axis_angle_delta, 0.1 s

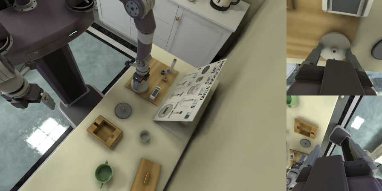R 300 -213 1094, 1 0 -100, -71 -70 -1, 94. L 397 265 841, 0 0 -100, 14 -99 0, 80. Base. Camera 715 -154 1694, -25 38 -89, 72 69 9

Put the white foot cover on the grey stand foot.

right position: 0.0 0.0 0.0
left position: 0.0 0.0 0.0; rotation: -1.00 -0.07 0.00 0.5; gripper: 4.0
base: 0.0 0.0 0.0
